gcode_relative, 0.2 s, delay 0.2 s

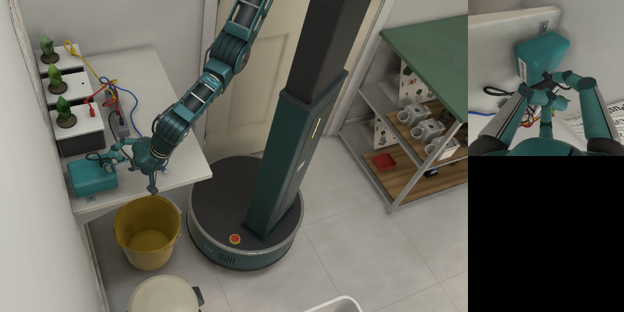R 146 574 85, 73 44 -52, 45 27 85, 30, tips 0 26 115, 19 11 153, -19 11 153. Base. Camera -451 998 1060, 30 -54 -79, -78 -61 12

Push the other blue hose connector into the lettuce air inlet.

G91 G1 X-10.8 Y-9.4 Z14.4 A2.6 B5.2 C-0.9 S30.2
